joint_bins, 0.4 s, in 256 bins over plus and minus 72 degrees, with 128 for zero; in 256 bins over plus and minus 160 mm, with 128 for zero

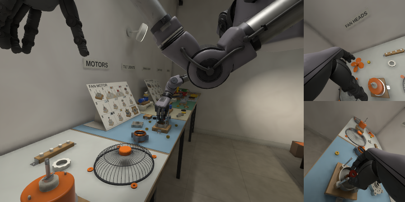R joints -32 55 108 84 -42 -59, 296 -403 73, 3 4 -100, 59 80 5, 20, tips 15 29 124, 22 63 125, 5 65 125, -12 43 55, -28 40 51. L joints 40 -20 98 -20 -101 -3, 602 157 394, 0 0 -100, -100 0 0, 96, tips 15 12 123, 26 -105 124, 5 -106 125, -16 -106 122, -40 -102 103. Torso joints 605. Base. Camera 422 463 360, -6 -98 -20, -100 5 5

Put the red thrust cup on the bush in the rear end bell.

130 126 125 132 127 123 14 128 128 128 128 128 128 128 128 128 128 128 128 128 128 128 128 128 128 128 128 128 255 128 128 128 128 128 128 128 128 128 128 128 128 128 128 128 128 128 128 128
